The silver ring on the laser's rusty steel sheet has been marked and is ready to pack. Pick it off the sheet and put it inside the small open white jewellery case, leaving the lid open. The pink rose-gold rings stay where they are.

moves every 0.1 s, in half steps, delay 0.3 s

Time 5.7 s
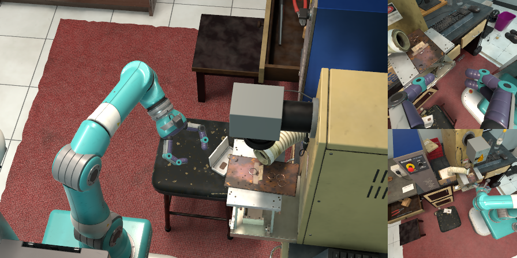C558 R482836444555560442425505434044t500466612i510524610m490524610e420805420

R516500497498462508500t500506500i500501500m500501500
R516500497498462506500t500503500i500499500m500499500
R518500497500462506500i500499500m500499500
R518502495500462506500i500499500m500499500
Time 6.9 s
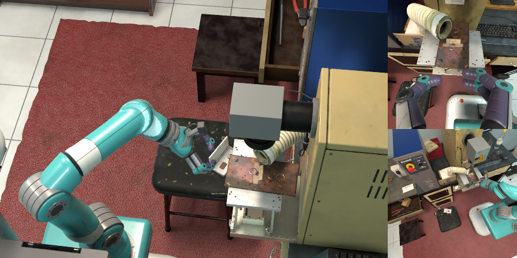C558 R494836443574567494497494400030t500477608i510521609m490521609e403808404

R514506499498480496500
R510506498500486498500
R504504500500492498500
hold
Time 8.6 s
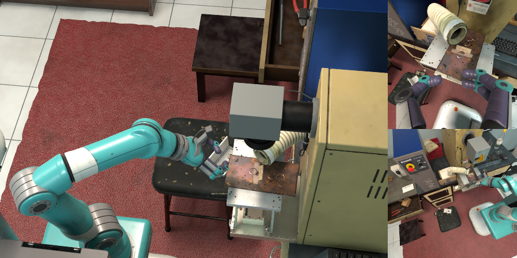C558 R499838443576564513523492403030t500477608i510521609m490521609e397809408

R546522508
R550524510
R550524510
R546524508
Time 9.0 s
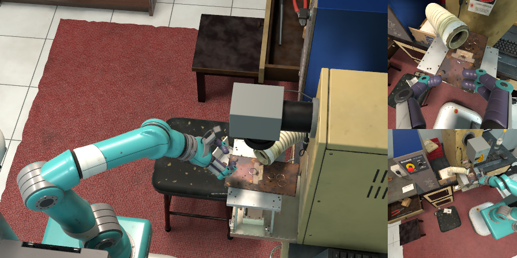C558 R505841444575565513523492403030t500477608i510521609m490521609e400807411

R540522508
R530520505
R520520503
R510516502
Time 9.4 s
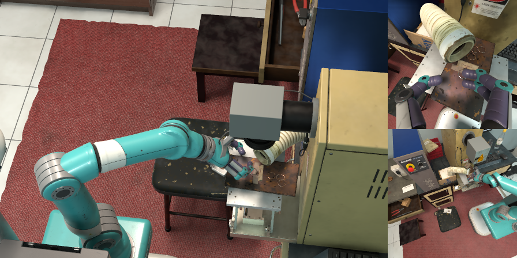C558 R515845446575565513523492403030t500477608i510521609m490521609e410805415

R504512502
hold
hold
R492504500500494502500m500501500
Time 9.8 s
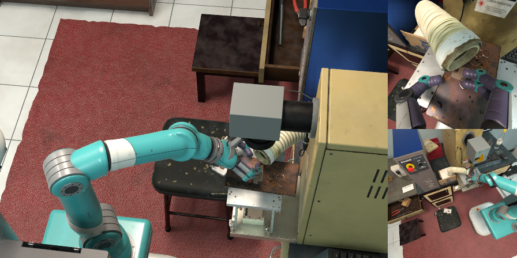C558 R518848447575564513523492403030t500477608i510521609m490521609e414805417

R486502501500488504500
R478502503500480506500
R474502505500472506500m500500501
R470502505500468506500
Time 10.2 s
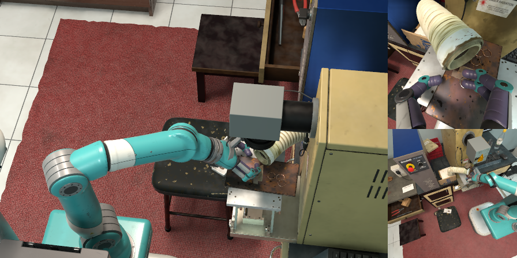C558 R517848447575565515526492404030t500477608i510521609m490521609e414805417

R470502505498468506500
R470502505498466506500
R468502505498466506500
R468502503496466506500
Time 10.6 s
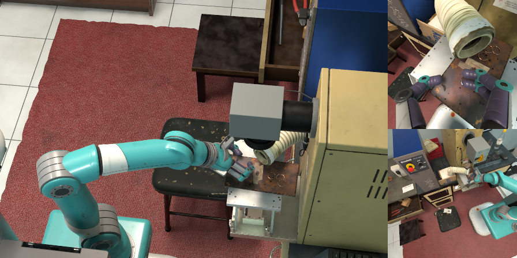C558 R512848448568568528544493411030t500477608i510521609m490522609e410805416

R470502503496466506500
R474502503496468506500
R476504503496472506500
R482504503496480504500
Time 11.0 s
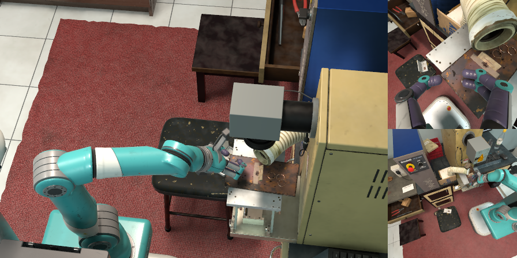C558 R505848449557571541564493424030t500477608i510521609m490522610e407806417

R488502501498484502500
R494496500494488504500
R500490498486490505500
R504488496478490507500
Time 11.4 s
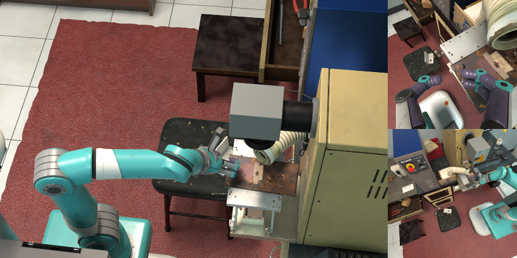C558 R500848450547574548577493436030t500477608i510521609m490522610e408805418

R506492494470486507500
R508498492468484509500
R508502492466482508500
R508504492466482508500
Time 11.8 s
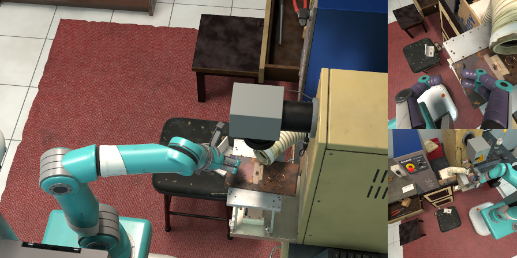C558 R500846449540581543582489444030t500477608i510521609m490522610e411805418

R506506492466484508500
R506508492466484508500
R506512490468484509500
R506514492468484509500
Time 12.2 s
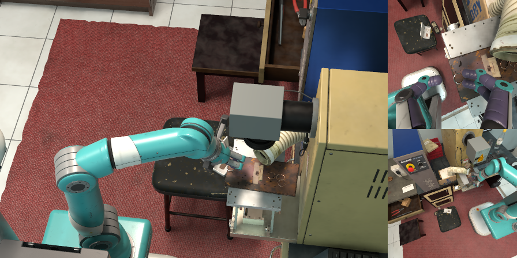C558 R501846447531592526589482459030t500477608i510521609m490522610e419805419

R504516492470484509500
R502518494474486507500
R502518494480490505500
R500514498
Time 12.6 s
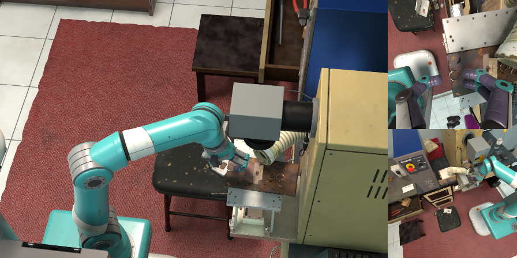C558 R502848445523597507594480474030t500477608i510521609m490522610e427805421

R500512500
hold
hold
R500504502t500504500i500496500m500495500
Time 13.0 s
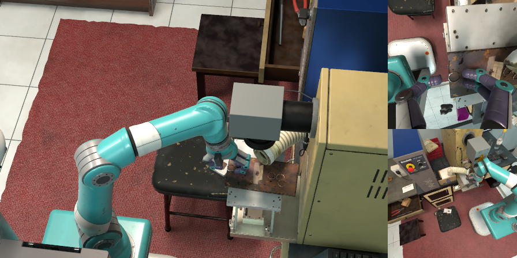C558 R503851444520598497596480482030t500477608i510521609m490522610e430806423

Rt500505500i500495500
Ri500495500m500495500
Rt500503500i500495500m500495500
Rt500502500i500495500m500495500
Rt500503500i500495500m500495500
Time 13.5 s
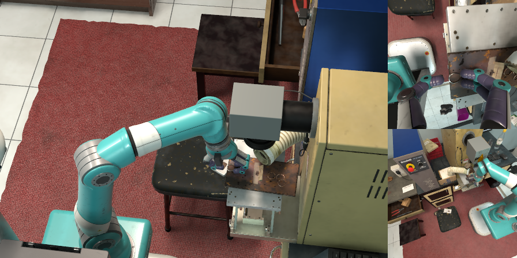C558 R503851444520598497596480482023t500481608i510518609m490519609e430806423

R500506502t500503500i500495500m500495500
Rt500504500i500496501m500495501
Rt500499500i500500501m500500501
Rt500501498i500500499m500499499
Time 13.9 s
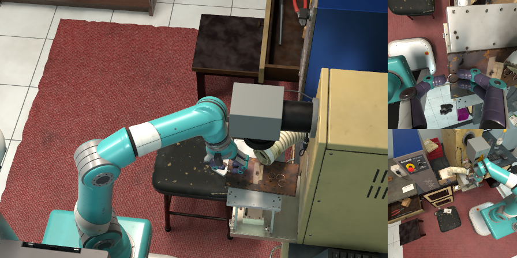C558 R503851444520598497596480482015t500484608i510513609m490514609e430806423

R500506500500500502500t500503498i500499499m500498499
R500506500t500503498
Rt500503499i500497500m500497500
hold
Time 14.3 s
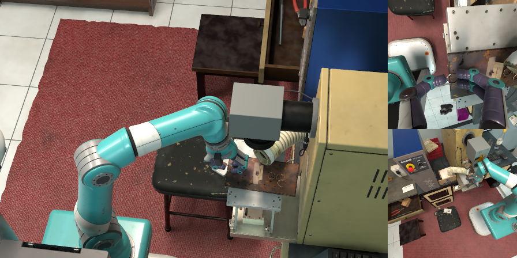C558 R503851444520598497596480482014t500484608i510512608m490513608e430806423

hold
R500500500m500497499
R500496500
R500490500
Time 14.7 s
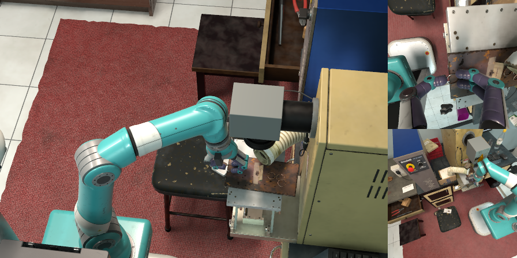C558 R503851444520598497596480482013t500485608i510511608m490513609e431806423

R498486502
R488482503500498500500
R478480505500496500500
R467484511502488498500
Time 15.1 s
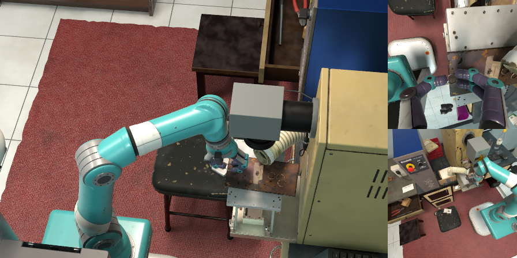C558 R503849444519598497596480482013t500485608i510511609m490513609e431806423

R461490516504478496500
R455502524508470492500
R452514534511466488500
R454528546513466485500
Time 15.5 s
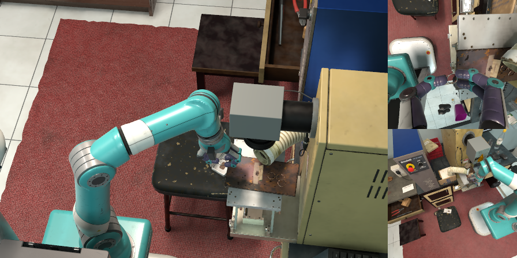C558 R498845446521598499597479487013t500485608i510511609m490513609e428805422

R457540556515468483500
R463556566515470487500
R469568573513472489500
R476576579510472494500
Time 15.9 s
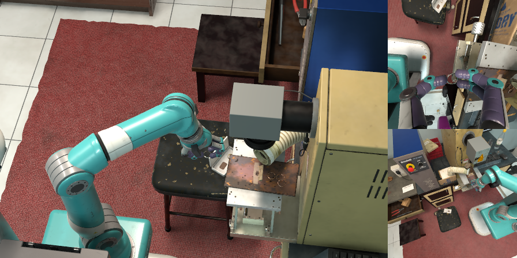C558 R488849454529595512595470509013t500485608i510511609m490513609e416805417

R484578579508474498500
R492582580504476502500
R496584578502478504500t500501500i500497498m500496498
R501586576500480504500
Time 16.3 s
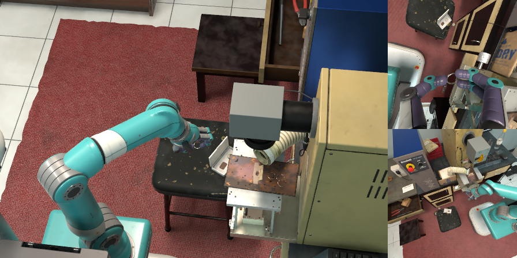C558 R482862469531592525589463525012t500485608i510511609m490513609e413805414

R507586576498480506500
R511586575496480508500
R515588575496482510500
R519588573494482510500
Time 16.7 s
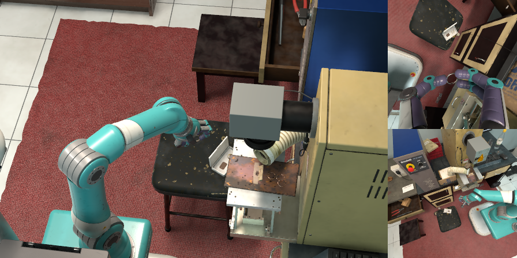C558 R482879485525592529586465538013t500485608i510510609m490512609e423805423

R523590571492480510500
R525590569489480512500
R529592567489480512500
R533592564491480512500
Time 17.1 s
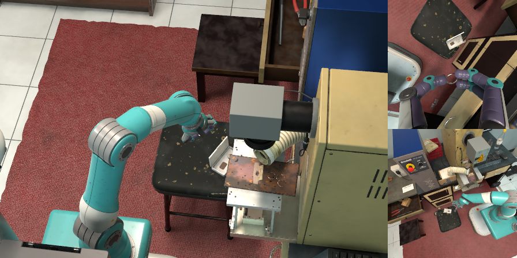C558 R484896500515595527582473551013t500484608i510510609m490512609e437810439

R539594560491478512500
R544594554491478512500
R548594548493478512500
R548584534496478510500
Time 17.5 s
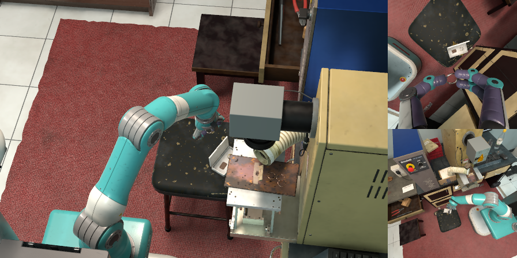C558 R490914514503598520575484564013t500484608i510510609m490512609e450824457

R547572522498480508500
R540554510500484506500
R530538501500488504500
R518522499
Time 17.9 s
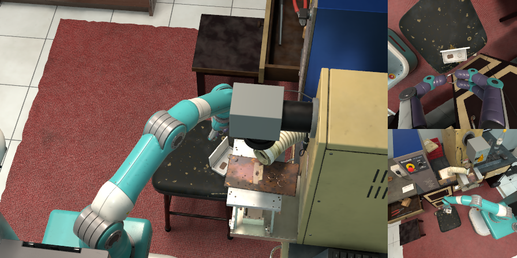C558 R499932523492599514565494576013t500484608i510510609m490512609e463846469

hold
hold
hold
hold
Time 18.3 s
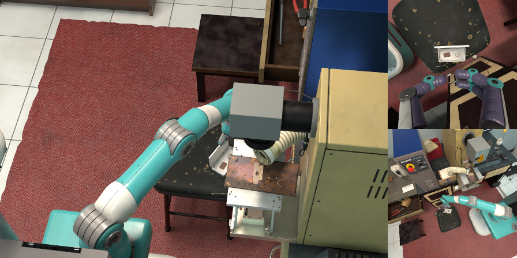C558 R504938523489598513559496581013t500484608i510510609m490512609e468859471

R500512500e498506500
R500528500e498522500
R500544500e500536500
R500552500e500542500
R500546500e500538500
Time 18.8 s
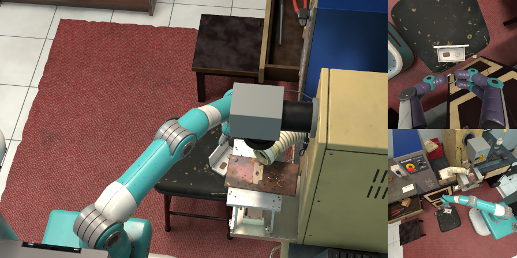C558 R504939523489598514559496580013t500484608i510510609m490512609e468860471

R500542500e500536500
R500536500e498532498
R500536500e498534498
R500526500e498528498
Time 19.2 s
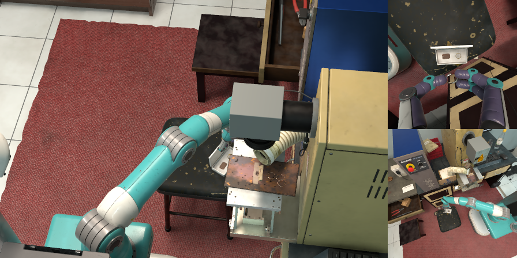C558 R504948523489598513559496580013t500484608i510510609m490512609e468869471

R500514500
hold
hold
hold
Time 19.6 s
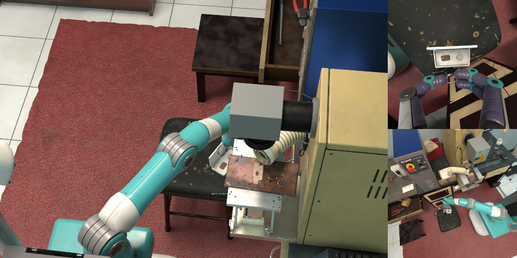C558 R504955523489598513559496580013t500484608i510510609m490512609e468876471

hold
R500514502502500500500
R498528504504500502500
R496544504508500504500
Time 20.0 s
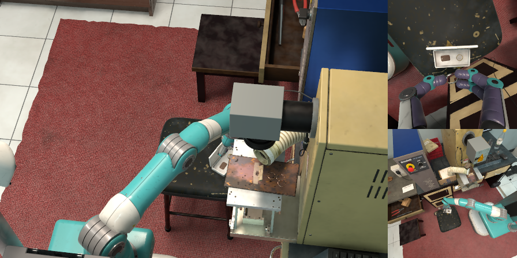C558 R504955523489598513559496580013t500484608i510510609m490512609e468876471

R496554506512500507500
R496560508516500507500
R494564508518502507500
R494560508514502505500
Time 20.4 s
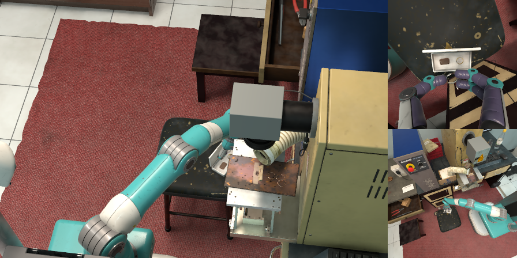C558 R503961524487598517559494580013t500484608i510510609m490512609e469879471

R496554508508500502500
R498544508
R498534504
R500522502
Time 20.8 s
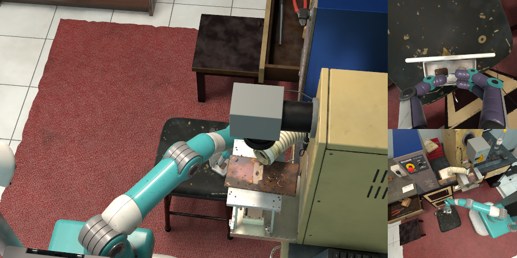C558 R502973526483595527560489579013t500484608i510510609m490512609e471886471

R500512500
R500506500
hold
hold
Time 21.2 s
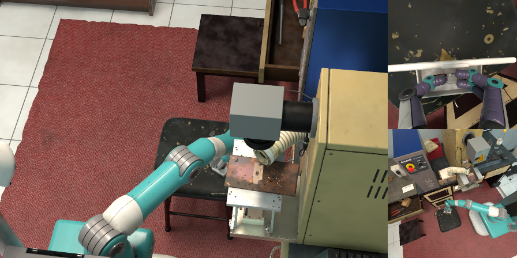C558 R502979527483595527560488579013t500484608i510510609m490512609e471892471

Rt500501500i500499499m500498499
Rt500501500i500499500m500499500
Rt500498500i500502500m500502500
Rt500497500i500503500m500503500
Rt500496500i500504500m500504500
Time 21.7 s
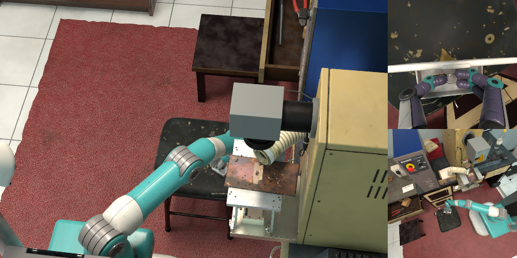C558 R502979526483595527560488579013t500484608i510510609m490512609e471893471

Ri500506500m500504500
Ri500505500m500503500
Rt500500499i500504500m500502500
hold
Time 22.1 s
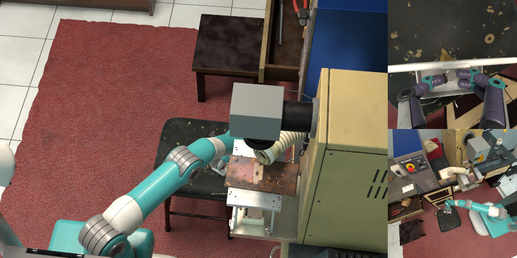C558 R502979526483595527560488579018t500481609i510513609m490515609e471893471

Rt500501500m500501500
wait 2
R500496500
R502488500
R502474498
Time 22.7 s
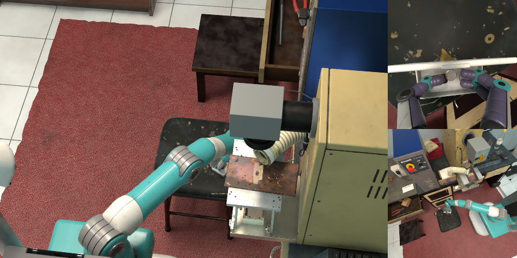C558 R502979526483595527560488579023t500481608i510518609m490518609e471893471

R504460494
R506442490
R507432486
R507432486
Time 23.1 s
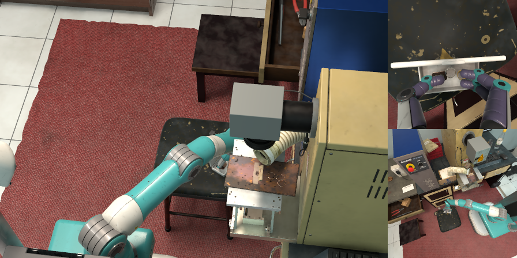C558 R502975526483595528560488579023t500481608i510518609m490518609e471890471

R507440488
R506452490
R504464492
R502482496
